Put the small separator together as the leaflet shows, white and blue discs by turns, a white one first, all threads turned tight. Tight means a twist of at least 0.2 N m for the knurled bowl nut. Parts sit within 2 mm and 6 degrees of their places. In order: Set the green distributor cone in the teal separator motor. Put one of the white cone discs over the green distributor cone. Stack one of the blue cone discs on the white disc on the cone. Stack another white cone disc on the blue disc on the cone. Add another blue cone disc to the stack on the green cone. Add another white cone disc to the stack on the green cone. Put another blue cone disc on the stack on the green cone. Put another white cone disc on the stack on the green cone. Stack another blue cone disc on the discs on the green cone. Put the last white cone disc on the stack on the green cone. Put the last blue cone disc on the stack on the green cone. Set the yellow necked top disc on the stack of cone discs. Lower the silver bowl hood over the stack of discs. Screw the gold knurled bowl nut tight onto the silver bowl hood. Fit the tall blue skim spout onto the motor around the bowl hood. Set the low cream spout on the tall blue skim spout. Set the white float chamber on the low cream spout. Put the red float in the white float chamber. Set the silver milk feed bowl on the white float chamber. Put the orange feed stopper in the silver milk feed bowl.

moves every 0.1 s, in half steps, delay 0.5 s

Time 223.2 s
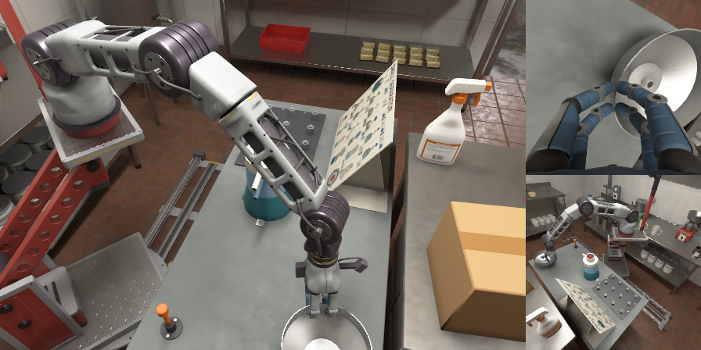C545 R527691340501598479506479402001t519492647i518509647m482509647r482492647e464574396

R500474500m500465476
R500456500
R499438509
R495430526
R490432547
R484440564
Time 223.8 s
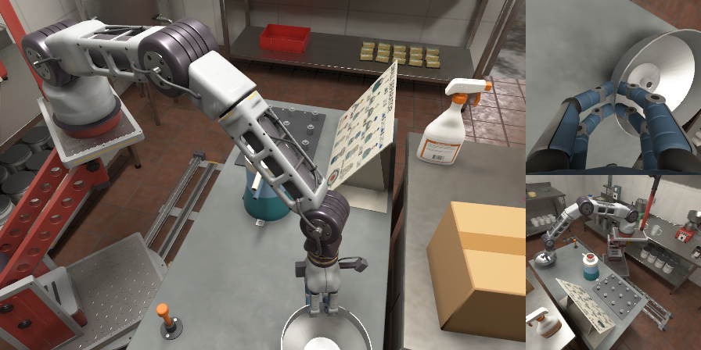C545 R527689340501598480506480402000t519495645i518508646m482508646r482494646e463573396

R480446574
R480448581
R480448581
R480450581
R479450579
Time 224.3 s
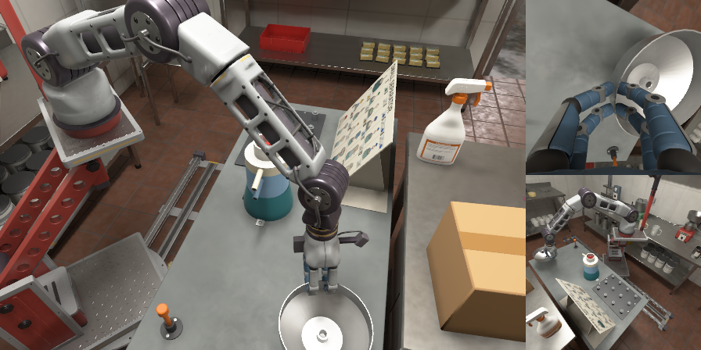C545 R525673349501598480506479402000t519495645i518508646m482508646r482494646e460555402

R480450581
R480448581
R480450581
R480450581t499523486m500465475
R480450581
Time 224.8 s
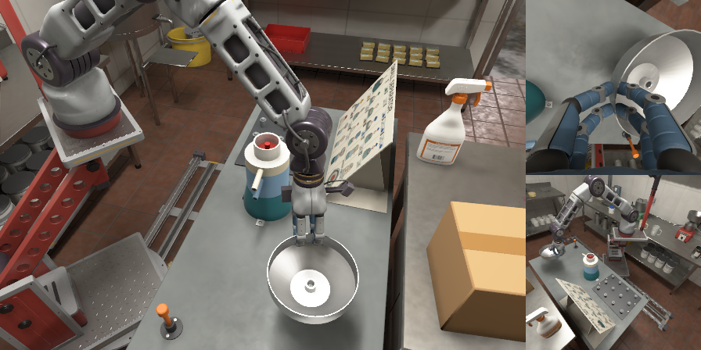C545 R520660370501598479506479402000t519495645i518508646m482508646r482494646e455537415

R479448579
R479450579
R480450581
R480450581
R480450581
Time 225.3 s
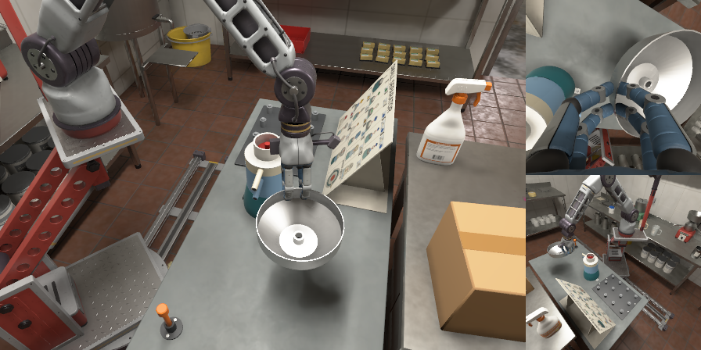C545 R514647391501598479506479402000t518495645i518508646m482508646r482494646e448522429

R480450581
R480450581
R480450581m500464474r500533478
R480452581
R481458583
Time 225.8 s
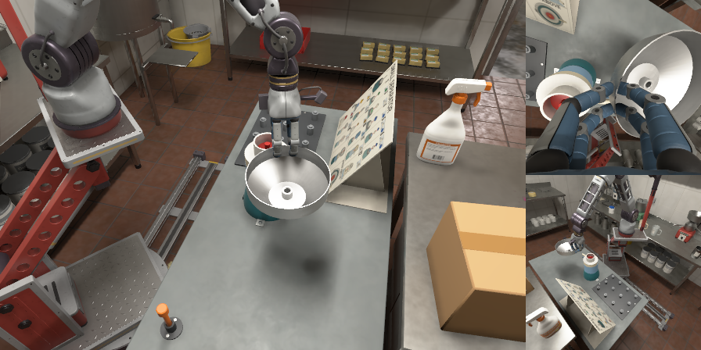C545 R509634413501598479506479402000t518495645i518508646m482508646r482494646e438511441

R479470583
R478484586
R479504579
R486522563
R490532540
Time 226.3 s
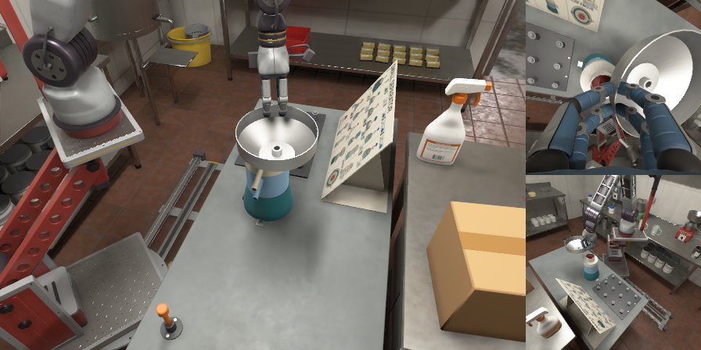C545 R503621434501598479506479402000t518495645i518508646m482508646r482494646e427504452

R494528522
R497518508
R499508503
hold
hold
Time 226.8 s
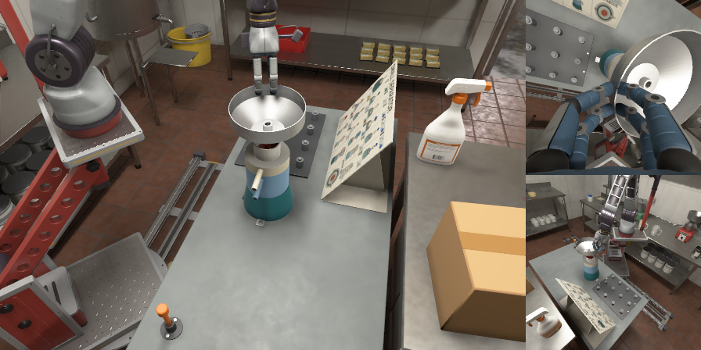C545 R498624452501598479506479402000t518495645i518508646m482508646r482494646e425503459

hold
R502506499496500500500
R502512499494500500500
R502516499494500500500
R501514497493500498500
R500510500
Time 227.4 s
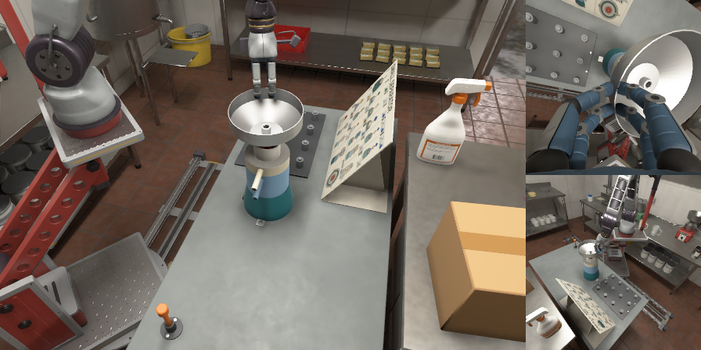C545 R498626453501598479506479402000t518495645i518508646m482508646r482494646e426504459

Ri501464475m501464473
hold
hold
R500500500498500501500
Rt500522487r501533479
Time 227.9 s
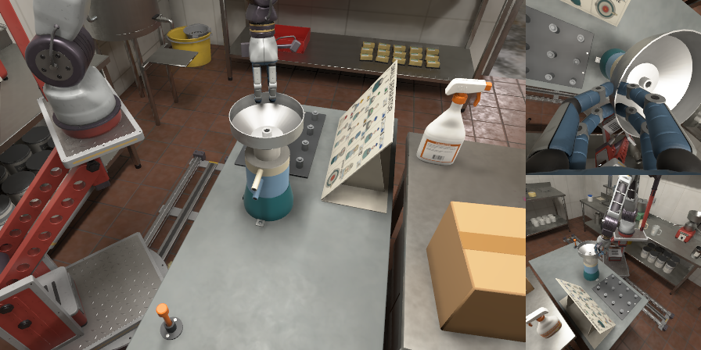C545 R499630453502597475506475403000t518495645i518508646m482508646r482494646e429505461

R499504498
R500508500
R500512500
R501510502
hold
hold
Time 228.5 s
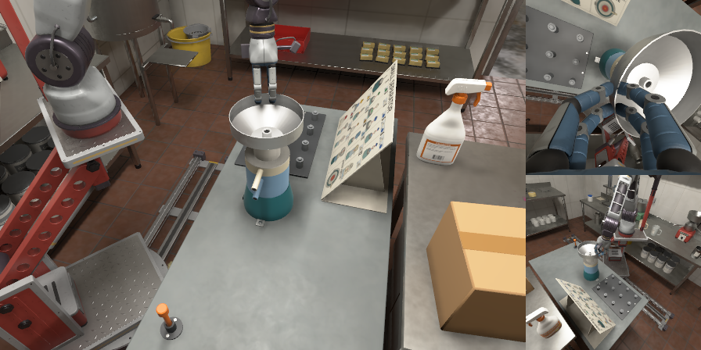C545 R498630453501597475506475403000t518495646i518508646m482508646r482494646e430506461

hold
Rt500517491i500471483m500471481r501526485
Rt500506497i500489495m500489495r500509496
R500496500t500499500i500500501m500500501r500500501
R500494500i500501500m500501500r500499500
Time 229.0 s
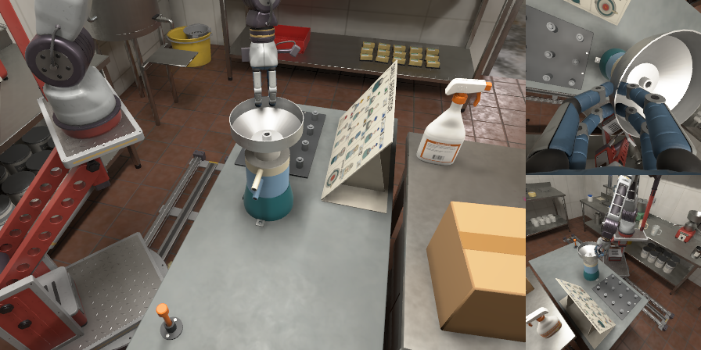C545 R499633453501597475506475403000t518495646i518508646m482508646r482494646e431506461

R500496500500500500500
R500496500t500500499i500500499m500500499r500500499
R500492500t500497500i500502499m500502499r500497500
R500486500t500492500i500506499m500506499r500492500
R500482500t500487500i500510499m500510499r500487499
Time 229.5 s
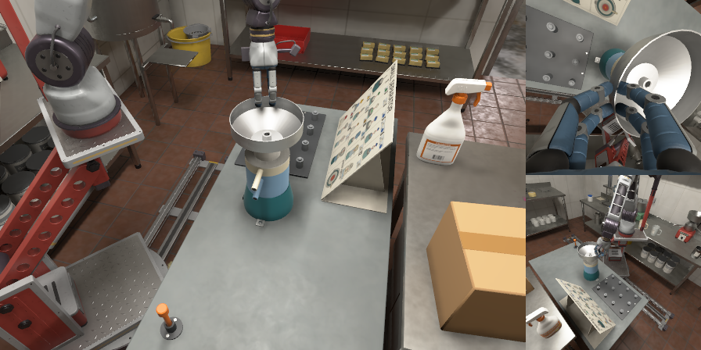C545 R499632453501597474506474403001t518492646i518510648m482510647r482492647e431506461

R497474499t500488500i500511500m500511500r500487500
R499452496t500489501i500511501m500512501r500488501
R496432491t500493501i500508501r500492501
R486432471502500499500i500505500
R473446446t500498500m500502500
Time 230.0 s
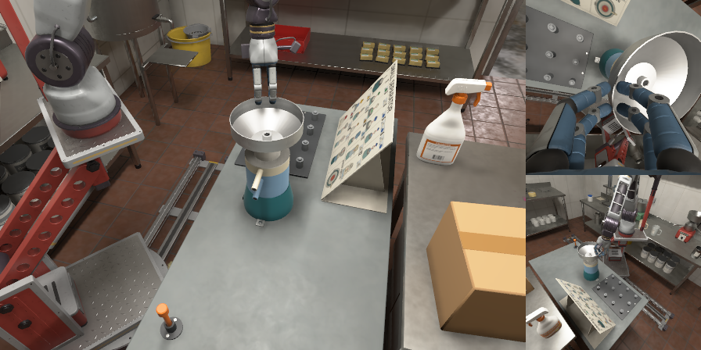C545 R499629453501597475506475403014t518485646i518515646m482515646r482486646e429505461

R460468421504500500500
R453486407505500502500
R450498399507500502500
R447502398
R449502397504500500500
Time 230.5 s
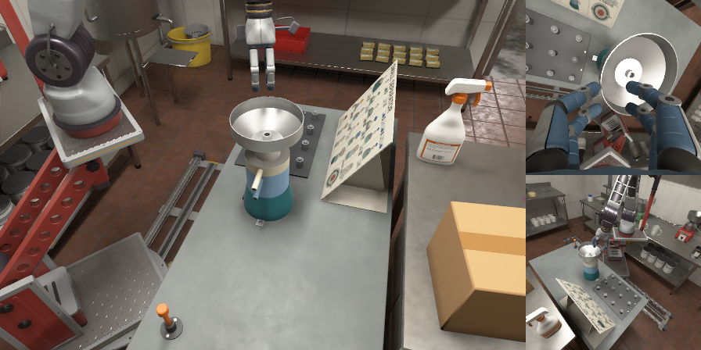C545 R495615447502597476506476403037t518474647i518526647m482527647r482473647e418500457

R450506399504500500500
R451516403506500500500
R451530408505500502500
R454546411505500502500
R458556414
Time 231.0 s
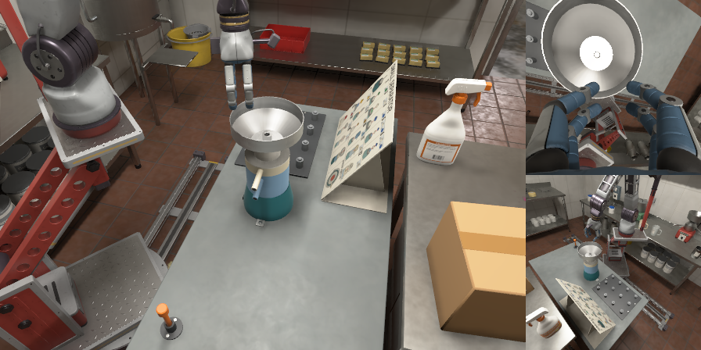C545 R483613421501598481506481402038t518473647i518527646m482527647r482473647e407497449

R456562416504500500500
R456562416504500500500
R458562415504500500500
R458562415
R458562415503500501500
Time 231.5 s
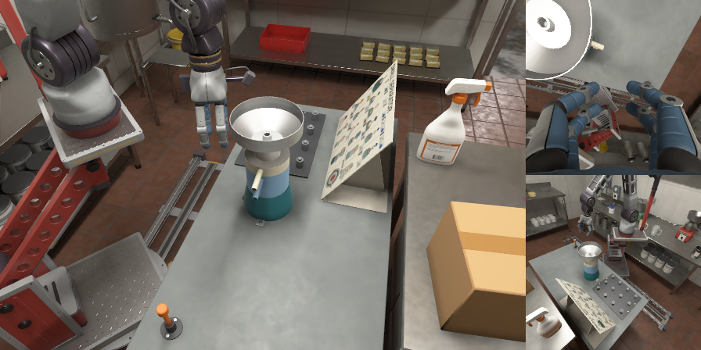C545 R470623397501599487506487401038t518473647i518527646m482527647r482473647e408498439

R456562416504500500500
R456562416504500500500
R456562416504500500500
R457562418504500500500
R456562416504502500500
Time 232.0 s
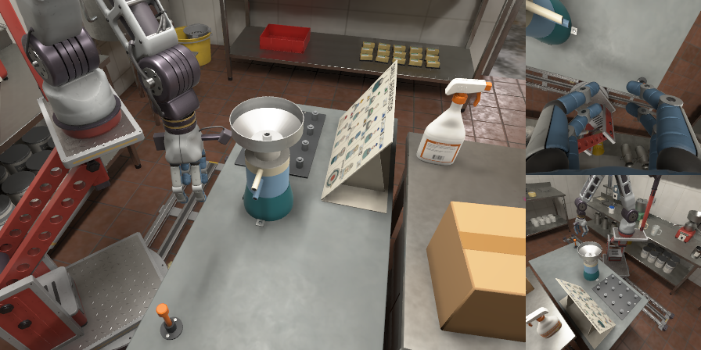C545 R459639375500600492506492401038t518473647i518527646m482527647r482473647e415505421

R456562416
R460564419503500501500
R465564432503500501500
R472560444503500501500
R482546466
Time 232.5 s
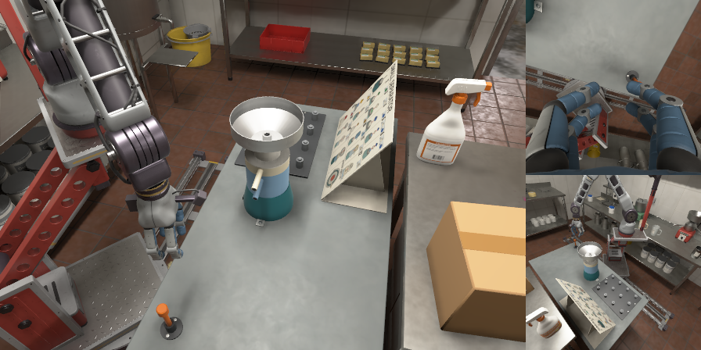C545 R448656353500600497506497400038t518473647i518527646m482527647r482473647e417516399

R492532484500500500500
R496516495
hold
hold
hold
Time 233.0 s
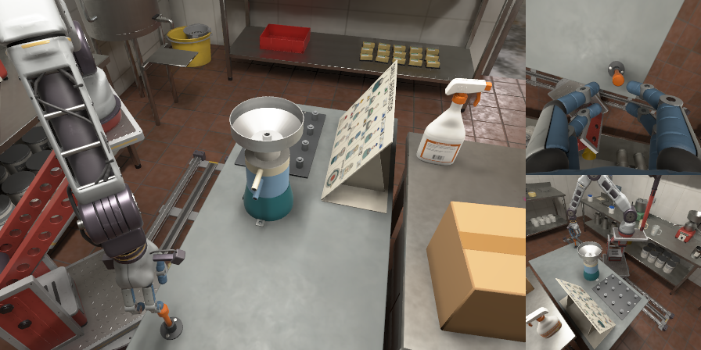C545 R440671336500600500506500400038t518473647i518527646m482527647r482473647e416530383

R499522498
R499544496
R499550496
R499538498
R500526500
R499516503
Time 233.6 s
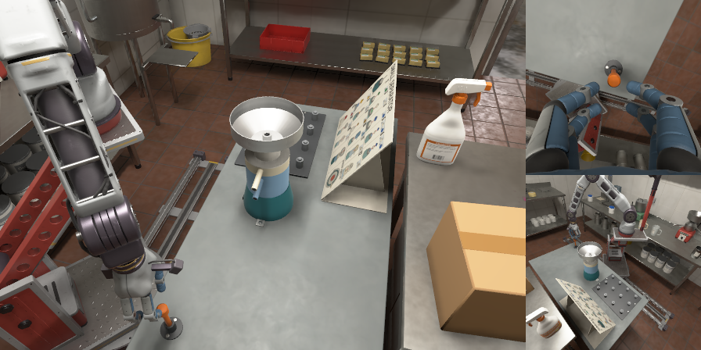C545 R439673336500600500506500400038t518473647i518527646m482527647r482473647e416533381

R500508500
hold
hold
hold
Rt500504500i500497500m500496500r500504500
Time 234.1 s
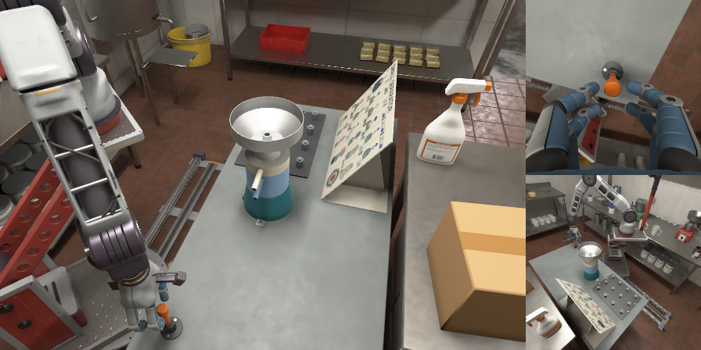C545 R439684335500600500506500400038t518473647i518527646m482527647r482473647e418539376

Rt500507500i500493500m500493500r500507500
Rt500510500i500490500m500490500r500510500
Rt500501500i500498500m500498500r500502500
Rt500505498i500493498m500492498r500508498
Rt500510496i500486495m500485495r500515495
Rt500516495i500479492m500479492r500521492
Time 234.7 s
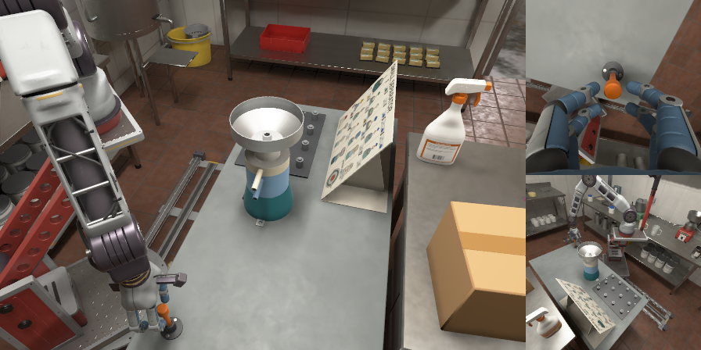C545 R439684335500600500506500400032t518477647i518524646m482524647r482476647e418539376

hold
R500496500
R500492500t500513495r500507497
R500478500
R500458500
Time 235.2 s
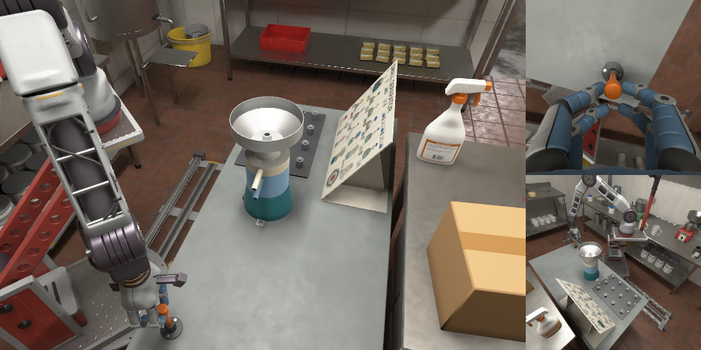C545 R439684335500600500506500400018t518483646i518517646m482507643r482493643e418539376

R501434502
R504414505
R512406519
R521408537
R532416554
